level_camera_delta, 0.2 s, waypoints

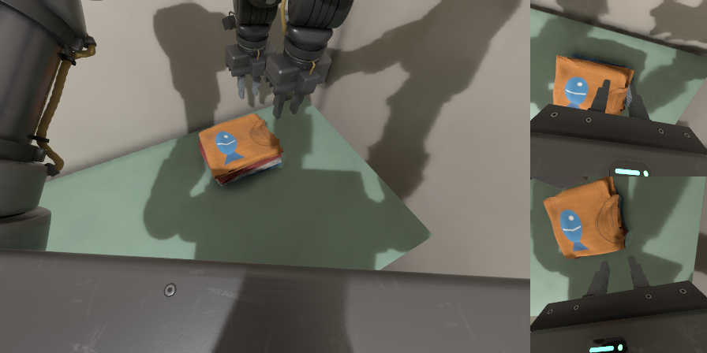R 47 309 361, -13 99 7, 88 8 46, 34. L -47 355 489, -13 99 6, 88 9 46, 30. Base. Camera 529, 0 86 51, 100 0 0

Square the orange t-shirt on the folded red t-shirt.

R519505504500500500500 L505525501501500499500 B500500500
